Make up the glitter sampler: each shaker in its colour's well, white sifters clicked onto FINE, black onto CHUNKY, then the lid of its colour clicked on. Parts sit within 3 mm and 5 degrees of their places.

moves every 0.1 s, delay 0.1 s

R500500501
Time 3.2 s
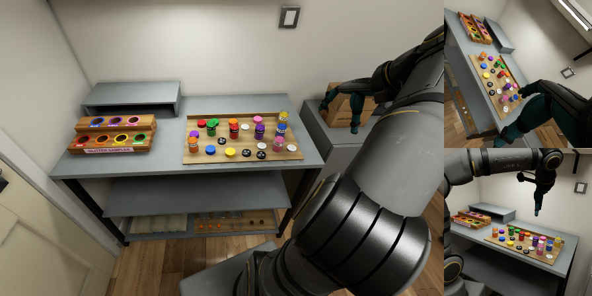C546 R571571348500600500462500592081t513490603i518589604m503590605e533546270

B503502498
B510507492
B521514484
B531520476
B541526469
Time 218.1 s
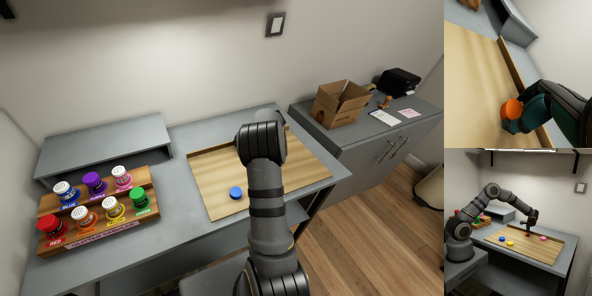C545 R522652401500600500421500561025t512512605i512564606m506536562e521569322

R484483490500499500500t501509498i502490498m500500498
R467477479500497500500t501514497i502488497m500500497
R452476469500496500500t501514498
R439477460500494500500t501516498i501486497m500500497
R431478455499493500500t501515498m500500497
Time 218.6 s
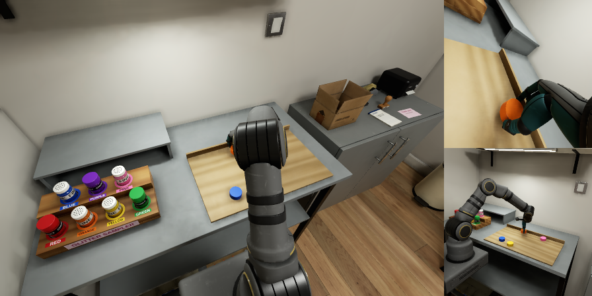C545 R510645393500600501419500558025t513513604i513563605m506536559e518562313

R428479453499492500500
R427480452499492500500m500500497
R427480452500492500500
R426481452500492500500
R426480452500492500500m500501498
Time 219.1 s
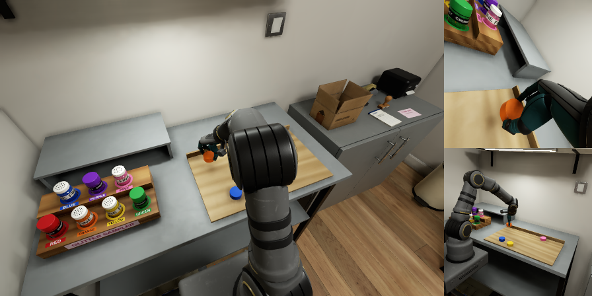C545 R483638376501600500413500550024t513513604i512563605m506536555e516553297

R426481452499492501500
R427480452499492501500
R427480452499493501500
R426481452500493500500
R426481452500493500500
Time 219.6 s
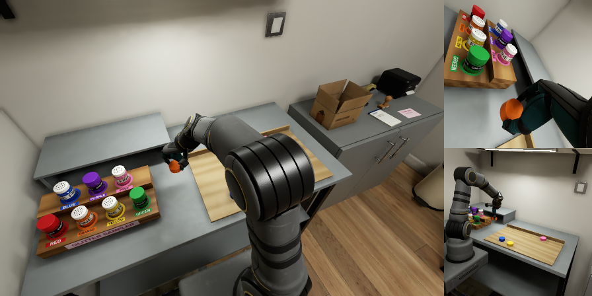C545 R456631358500600500409500541025t513513604i512563605m506537553e515550288

R426482452500492500500
R426482451500492501500
R426484451500492501500e477505493
R426486451500492501500
R425491451500492500500
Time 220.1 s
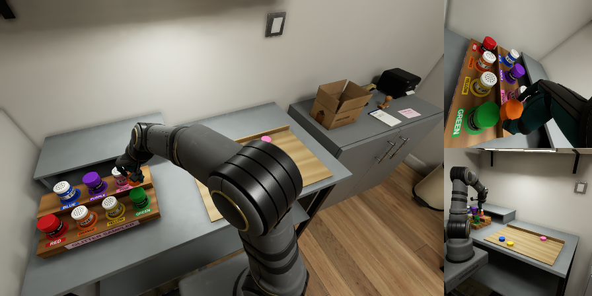C545 R429625339500600500405500532025t513513604i512563605m506537553e509551285

R426495452500493500500
R431502456500493501500
R439508460500494501500
R453515469500495501500
R467519478500496501500
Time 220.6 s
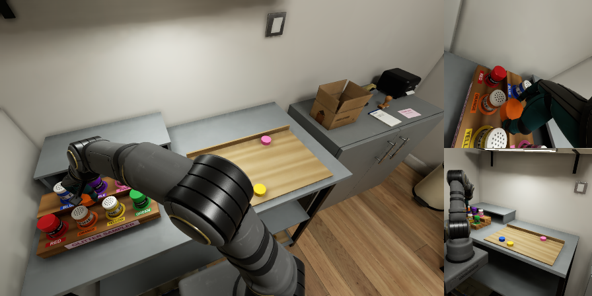C545 R404627324501600500403501524025t513513604i512563605m506537553e496559283

R482517488
R491511494
hold
hold
hold
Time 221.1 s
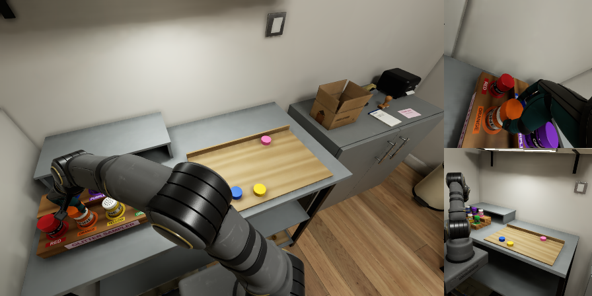C545 R399632320500600500403500522025t513513604i512563605m506537553e492561284

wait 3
R502499501
hold
hold
R502499501
hold
hold
R501499501
hold
R501500501
R501502501
R502504500
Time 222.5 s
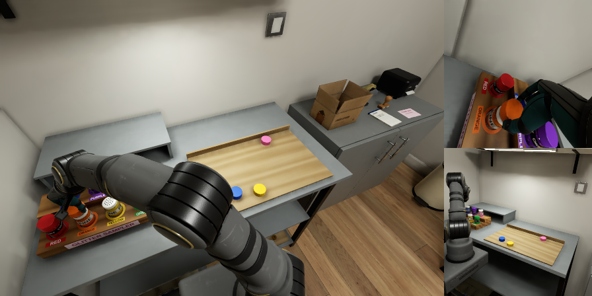C545 R399632321500600500403500522025t513513604i512563605m506537553e492561284

R502506500
R501507500
R501507501
R501508501
R501508501
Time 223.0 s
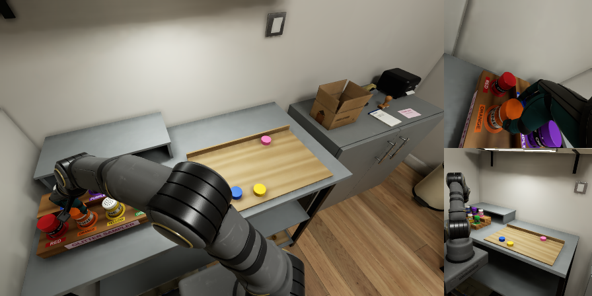C545 R399634321500600500403500523025t513513604i512563605m506537553e491561284

R501508501
R501507501
hold
hold
hold
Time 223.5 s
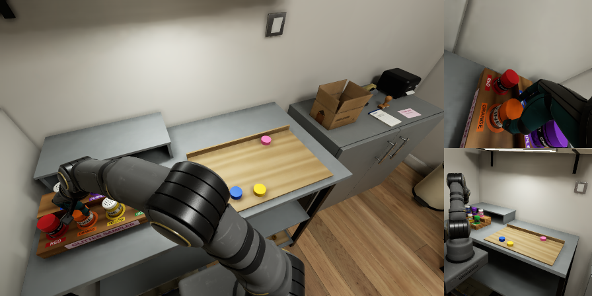C545 R399637321500600500403500522025t513513604i512563605m506537553e491562285

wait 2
Rt500509499i501491499
Rt500501500i500498500
Rt500499500i500501500
Rt500498500i500501500
Rt500498500i500502500
Rt500498500i500502500
Rt500496500i500504500
Rt500498500m500500502
Rm500500505
Rm500499506
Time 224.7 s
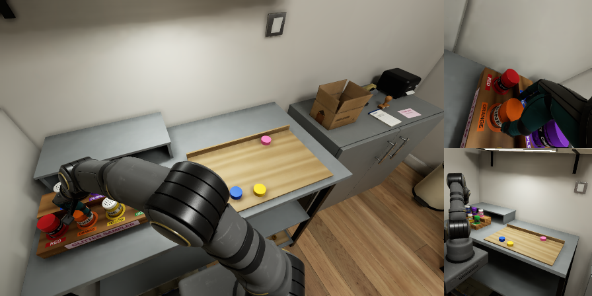C545 R399637321500600500403500522033t513508604i512569605m506537554e491562285

R501496500t500499500i500502500m500499506
R501487500
R502481500m499500503
R505481500
R510486499
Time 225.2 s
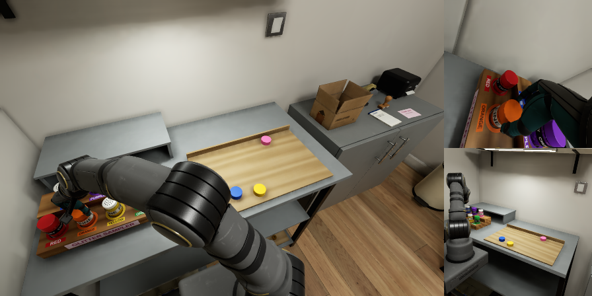C545 R400634320500600500403500523034t512507604i512571605m505536562e492561284

R520494496
R525500495
R523504496
R516507498
R508512499
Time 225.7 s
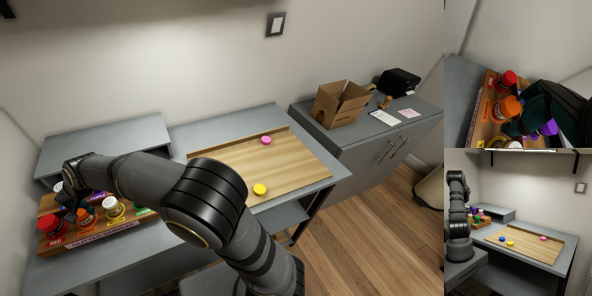C545 R406632319500600500403500522034t512507604i512571605m505536562e498557283

R504515500
R502517501
R502519501i501500500
hold
Ri501499501
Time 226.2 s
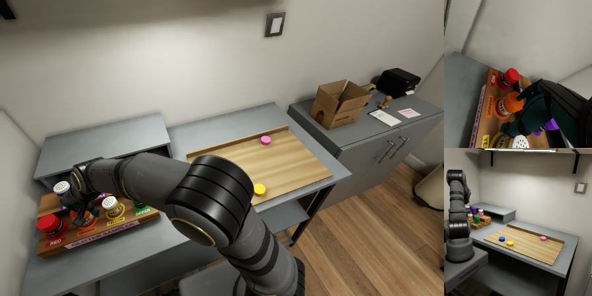C545 R406632319497600501402496522035t512507604i512573604m505536562e498555284

R501517501
Ri501498502
Ri501497502
hold
R501513501i501497501
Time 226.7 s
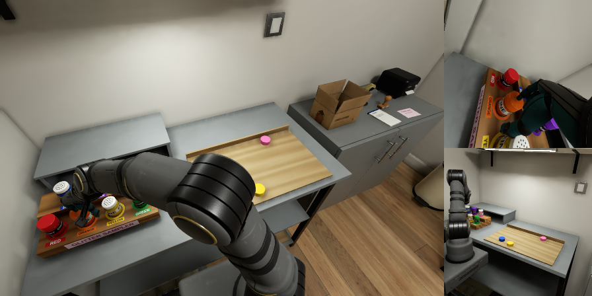C545 R406632319495600501403495522035t512507604i513573606m505536562e498555284

R501502501i501497501
R505492502t500499500i501498501
R516486505
R532482509i500498500
R553482515499501498500i499500499
R569487519
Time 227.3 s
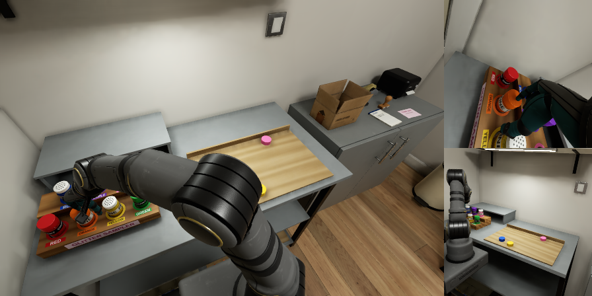C545 R412630320499600500403499522035t512506604i513571606m505536562e505554282

R578493522499502499500
R583497523i500501500
R585502524500502499500
R586506524
R586510524500502499500
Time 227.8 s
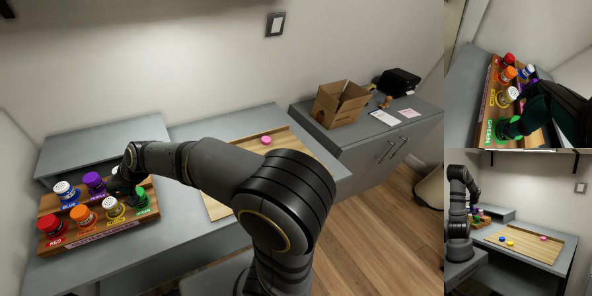C545 R440628328500600500403500525036t512506604i513572606m505536562e523550278

R585513524e537500488
R584517524500502500500
R584519523
R584522523500502500500
R583522523
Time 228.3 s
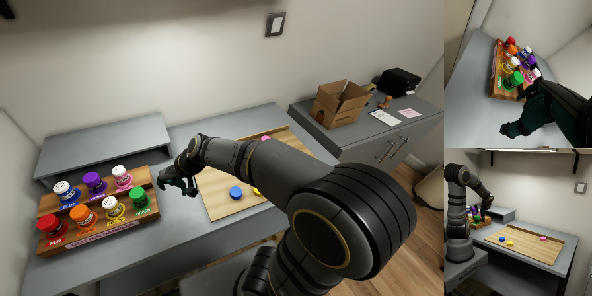C545 R471634337499600500404499527036t512506604i513572606m505536562e535550274

R583523523500502499500
R581522523
R578521522500502499500
R569519520
R555521517
